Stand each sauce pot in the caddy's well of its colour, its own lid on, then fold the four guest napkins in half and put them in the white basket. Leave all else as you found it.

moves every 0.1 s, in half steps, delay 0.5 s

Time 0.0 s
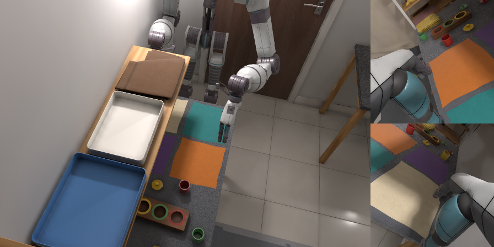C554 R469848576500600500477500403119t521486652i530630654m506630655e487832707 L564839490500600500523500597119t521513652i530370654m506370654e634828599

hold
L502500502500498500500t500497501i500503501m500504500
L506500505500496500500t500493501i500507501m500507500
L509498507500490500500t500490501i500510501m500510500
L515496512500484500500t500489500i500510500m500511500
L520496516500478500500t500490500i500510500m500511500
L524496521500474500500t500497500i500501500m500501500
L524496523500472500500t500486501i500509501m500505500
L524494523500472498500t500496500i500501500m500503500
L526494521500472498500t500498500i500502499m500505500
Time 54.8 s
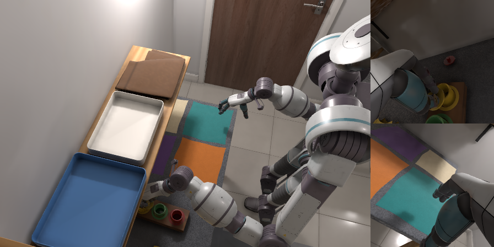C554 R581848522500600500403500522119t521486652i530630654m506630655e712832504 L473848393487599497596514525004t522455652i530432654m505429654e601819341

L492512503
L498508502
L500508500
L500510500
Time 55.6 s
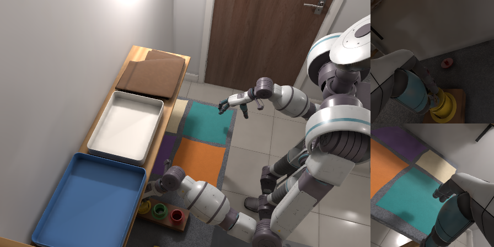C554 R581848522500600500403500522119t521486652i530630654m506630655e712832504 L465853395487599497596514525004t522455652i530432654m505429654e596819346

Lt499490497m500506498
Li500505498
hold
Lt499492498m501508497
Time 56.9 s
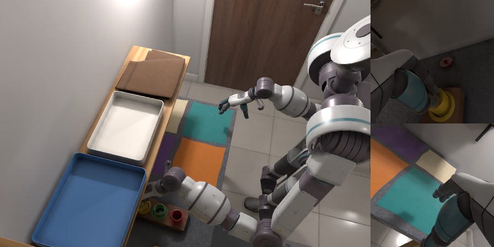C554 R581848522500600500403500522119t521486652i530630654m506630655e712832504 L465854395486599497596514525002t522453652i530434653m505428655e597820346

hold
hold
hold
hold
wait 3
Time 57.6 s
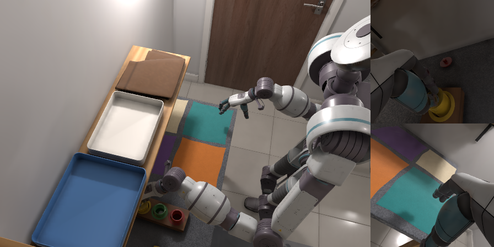C554 R581848522500600500403500522119t521486652i530630654m506630655e712832504 L465855395486599497596514525001t522452651i530434653m506428655e597820346

hold
hold
hold
hold
hold
L500526498
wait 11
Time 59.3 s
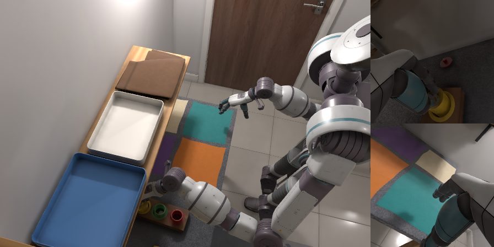C554 R581848522500600500403500522119t521486652i530630654m506630655e712832504 L465855395486599497596514525001t522452651i530434653m506428655e597820346

hold
hold
hold
hold
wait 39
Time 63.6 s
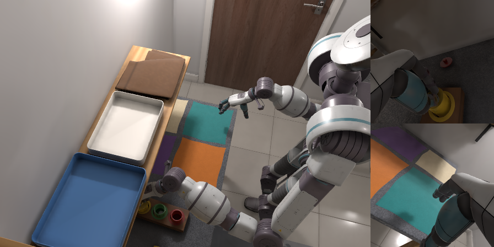C554 R581848522500600500403500522119t521486652i530630654m506630655e712832504 L465855395486599497596514525001t523452651i530434653m506428655e597820346

hold
hold
L500518498
L500510498
L500506500
L502502500
L502502500
Lt500494499i500503499m500505498
Lt500495499i500502500
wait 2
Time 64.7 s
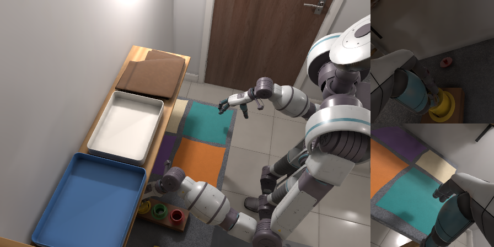C554 R581848522500600500403500522119t521486652i530630654m506630655e712832504 L465854395486599497596514525002t523453652i530434653m506428655e597820346

hold
L502506498
L504508498
hold
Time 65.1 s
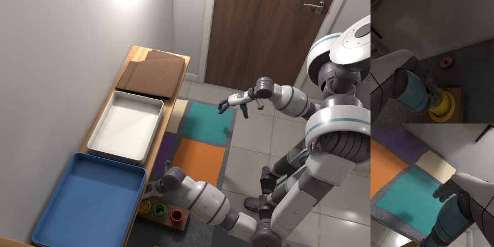C554 R581848522500600500403500522119t521486652i530630654m506630655e712832505 L465854395486599497596514525002t522453652i530434654m505428655e597820346

Lt500494498i500503499
Lt500493498i500504499
Lt500491497i499505498m501506498
Lt500494499i499503499m501504499
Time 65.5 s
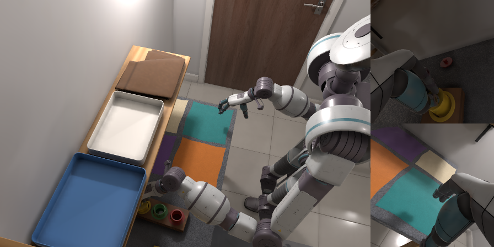C554 R581848522500600500403500522119t521486652i530630654m506630655e712832505 L465854395486599497596514525002t523453652i530434654m505428655e597820346

Lt500499500i500501500m500501500
Lt500501500i500499500m500500499
Lt500502500m500499500
Li500499500
Lt500503500i500498500m500499500
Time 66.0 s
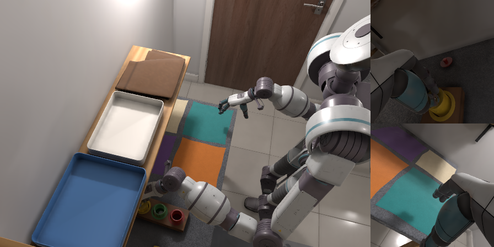C554 R581848522500600500403500522119t521486652i530630654m506630655e712832504 L465854395486599497596514525002t523453652i530434654m505428655e597820346

Lt500506500i500495500m500497499
Lt500512501i500487500m500492499
Lt499518502i500483500m500489499
Lt498523501i500485500m500490499
Lt498522501i500493500m501495499
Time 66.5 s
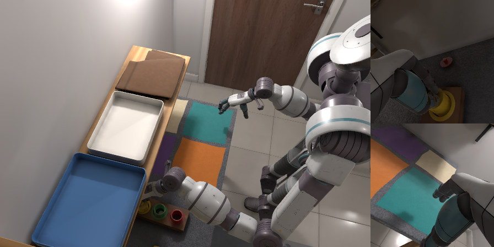C554 R581848522500600500403500522119t521486652i530630654m506630655e712832504 L465854395486599497596514525004t523453652i530433654m505426656e597820346

Lt498518501m501499500
hold
Lt499504500
L500502500t499498500
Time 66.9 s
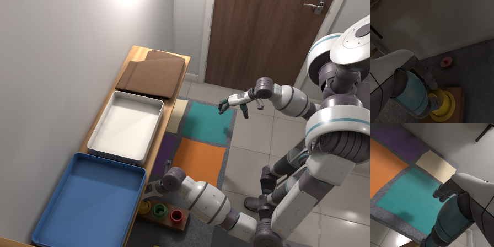C554 R581848522500600500403500522119t521486652i530630654m506630655e712832504 L465854395486599497596514525025t523463652i530418654m505416655e597820346

L500498500t500495500
Lt500494501
Lt500494501
Lt500493500
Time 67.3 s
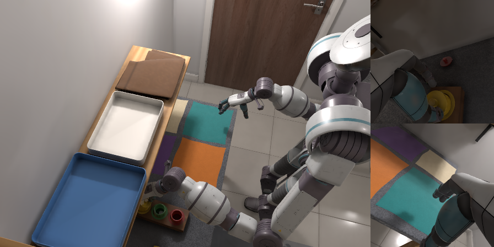C554 R581848522500600500403500522119t521486652i530630654m506630655e712832504 L465855395487599497596513525049t521483653i530414654m506414654e597820346

Lt501494500
Lt501495500
hold
hold
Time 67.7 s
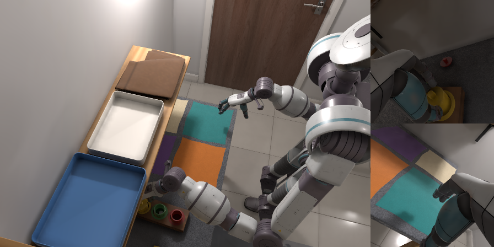C554 R581848522500600500403500522119t521486652i530630654m506630655e712832504 L465854395487599497596514525044t521478653i530414654m506414654e597820346

L500498500
hold
hold
hold
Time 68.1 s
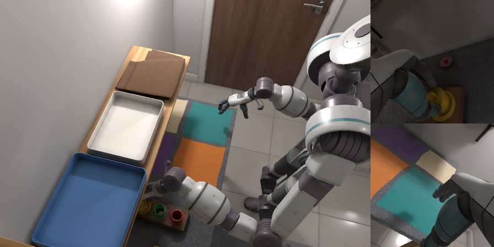C554 R581848522500600500403500522119t521486652i530630654m506630655e712832504 L465854395486599497596514525037t521471654i530414654m506414654e597820346

L500492500e495494493
L498484498
L495472489
L495470475
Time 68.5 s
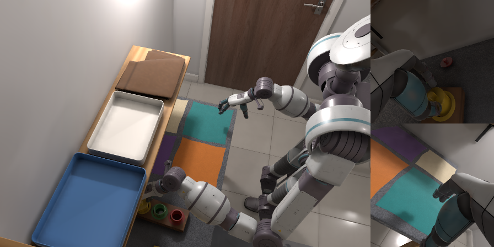C554 R581848522500600500403500522119t521486652i530630654m506630655e712832504 L465854395486599497596514525036t522470654i530414654m506414654e597820346

L487480452
L481500434
L474512425
L469518430
L460530445
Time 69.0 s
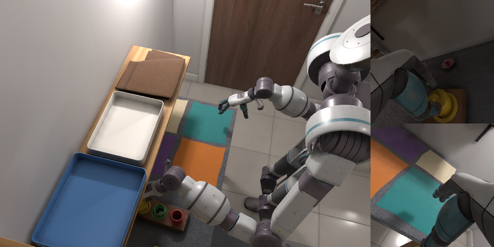C554 R581848522500600500403500522119t521486652i530630654m506630655e712832504 L465851394486599497596514525036t522470654i530414654m506414654e596818344

L452542465
L442546478e464492518
L437544485
L439534491
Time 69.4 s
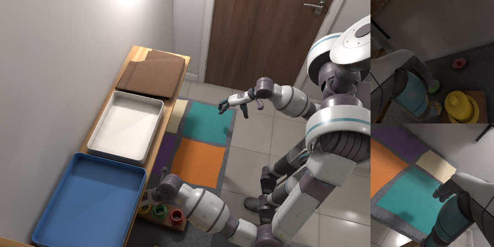C554 R581848522500600500403500522119t521486652i530630654m506630655e712832504 L461849382487599497596514525036t522470654i530414654m506414654e596815339

L446526496
L460514502
L475506503
L490502503
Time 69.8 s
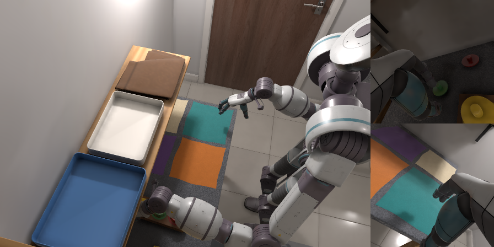C554 R581848522500600500403500522119t521486652i530630654m506630655e712832504 L451857372487599497596513525036t522470654i530414654m506414654e591813339

hold
hold
hold
hold
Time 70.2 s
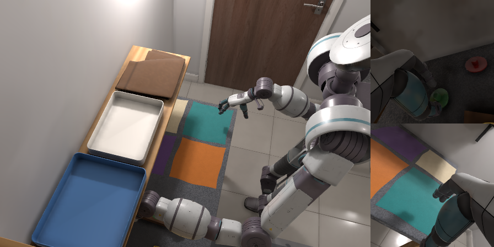C554 R581848522500600500403500522119t521486652i530630654m506630655e712832504 L439863371487599497596513526036t522470654i530414654m506414654e582811345

L498504500t500497500m500502500
L498506498i500503501m500503500
L498512498t500496499i500501500m500501500
L498518498t500499499i500499500m500501500
L500522498i500502500
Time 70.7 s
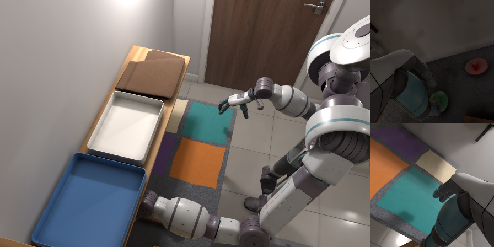C554 R581848522500600500403500522119t521486652i530630654m506630655e712832504 L438863371486599497596514526036t522470654i530414654m506414654e581811346

L500520498i500502500
L500516500
L500510502
hold
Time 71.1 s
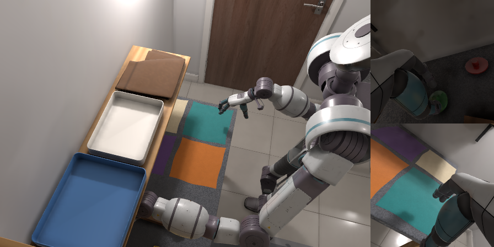C554 R581848522500600500403500522119t521486652i530630654m506630655e712832504 L438865370486599497596514526031t522466653i530415654m506416654e581811347

Li500501500m500501500
Lt500495499i500503499m500502499
Lt501493499i500504499
Lt501493499i500504499m500502499
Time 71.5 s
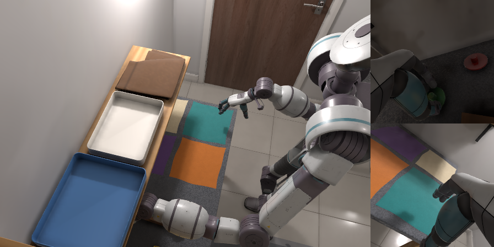C554 R581848522500600500403500522119t521486652i530630654m506630655e712832504 L438868370486599497596514526031t521468653i530417654m506416654e581812348

Lt501494499i500503500m500502500
Lt500495499i500502500
Li500502500
Lt500498500i500501500
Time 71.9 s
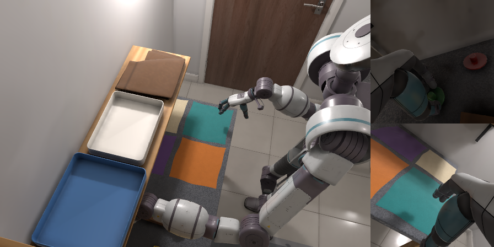C554 R581848522500600500403500522119t521486652i530630654m506630655e712832504 L438869370487599497596514526028t521466652i530419654m506418654e581812348

Lt500502500i500499500m500499500
Lt500503500i500498500
Lt500500501i500501500m500502500
hold
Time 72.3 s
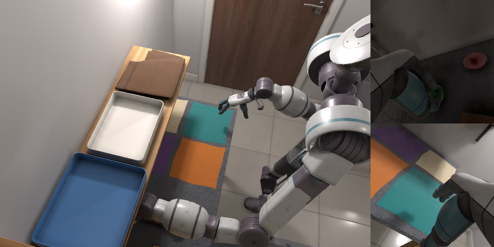C554 R581848522500600500403500522119t521486652i530630654m506630655e712832504 L438869370486599497596514526020t522460652i530421654m506420654e581812348

Lt500498500
Lt500499500
Lt500498500i500502500m500502500
Lt500498500
Lt500496499i500503500
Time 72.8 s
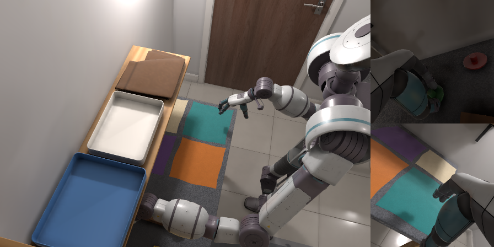C554 R581848522500600500403500522119t521486652i530630654m506630655e712832504 L438869370486599497596514526022t522462652i530420654m506419654e581812348

Li500503499m500502499
Lt500494498i500504499m500503499
hold
Lt501493498
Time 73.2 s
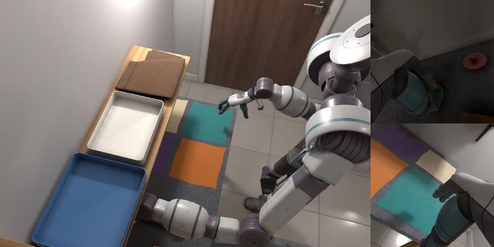C554 R581848522500600500403500522119t521486652i530630654m506630655e712832504 L438869370486599497596514526018t522461652i530422654m506421654e581812348

Lt501492498i499504499
hold
hold
hold
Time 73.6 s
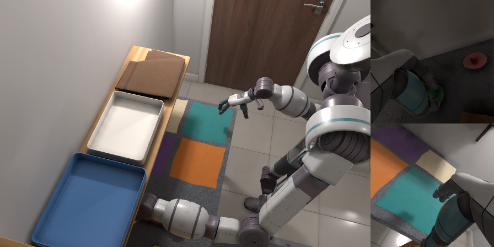C554 R581848522500600500403500522119t521486652i530630654m506630655e712832504 L438869370486599497596514526017t522460652i530424654m506422654e581812348

hold
hold
hold
hold
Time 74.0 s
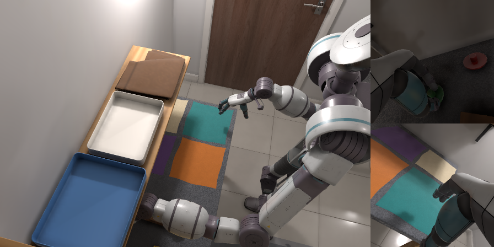C554 R581848522500600500403500522119t521486652i530630654m506630655e712832504 L438869370486599497596514526016t521460652i530425654m506423654e581812348

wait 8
L500498498
hold
L500498500t501495499i500503500m500502500
hold
Lt500499500i500501500m500502500
Lt500501501i500499500m500501500
Lt500499500i500501500m500502500
hold
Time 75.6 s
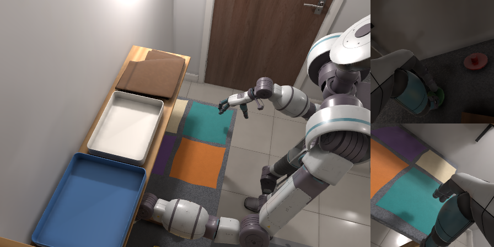C554 R581848522500600500403500522119t521486652i530630654m506630655e712832504 L438868370486599497596514526008t522454651i529427653m506424653e581812348

Lt500498500i500502500
Lt500497499m500502499
Li500502499
Lt500496499i500503499m500503499
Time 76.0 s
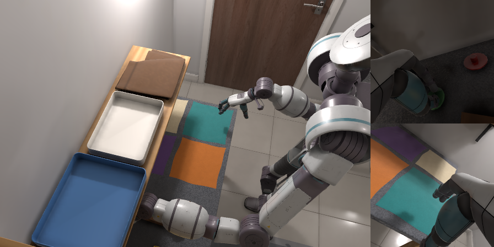C554 R581848522500600500403500522119t521486652i530630654m506630655e712832504 L438868370486599497596514526008t522454651i529428653m506425654e581812348

Lt500496499
hold
hold
L502492498
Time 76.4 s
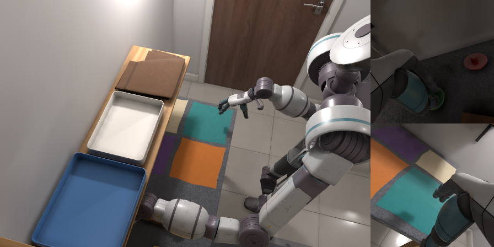C554 R581848522500600500403500522119t521486652i530630654m506630655e712832504 L438868370486599497596514526007t522454652i530429654m506426654e581812348

L510484497t499496499
L525478495
L543476491
L560478488t500495498m500504499
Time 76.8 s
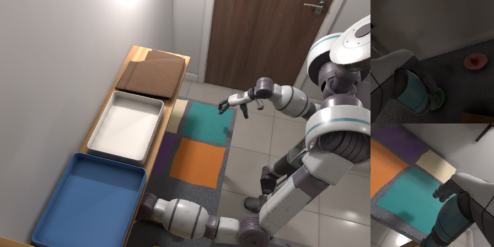C554 R581848522500600500403500522119t521486652i530630654m506630655e712832504 L438868370486599497596514526005t523453651i530430653m506426654e581812348

L570482489t500493498i500503499e556502452
L575484492t500492498i500504499
L573478492t500492498m500505499
L571472496t500492498i500504499m501506498
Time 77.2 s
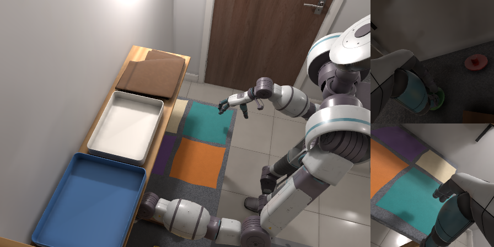C554 R581848522500600500403500522119t521486652i530630654m506630655e712832504 L440865370486599497596514526005t522453652i530430653m506426654e583812346

L567464497t500491498
L564460503t500491497i500504499m501507497
L564462507
L567470517t499490497e539494472
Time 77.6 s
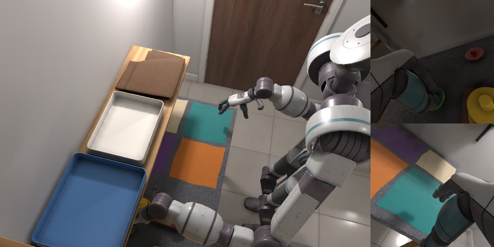C554 R581848522500600500403500522119t521486652i530630654m506630655e712832504 L454861368486599497596515526003t523452651i530431653m506426654e595813336

L568480525e538498480
L562490539e533508495
L555494550e525514509
L545498553i499504499m500508497e516516516
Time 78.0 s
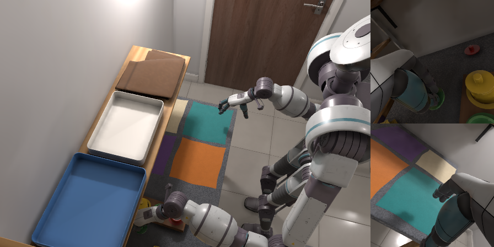C554 R581848522500600500403500522119t521486652i530630654m506630655e712832504 L469854368486599497596515525002t523452652i530432653m506427655e606812328

L533496548e510516517
L522500535e504512515
L516502522e503508510
Lt499489496i500505498m501508497e500502504
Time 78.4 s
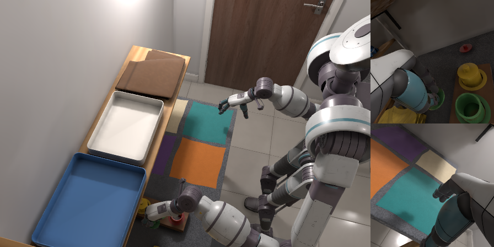C554 R581848522500600500403500522119t521486652i530630654m506630655e712832505 L483849373486599497596515525002t523452652i530432653m506426655e615813324

hold
L500502500
hold
hold
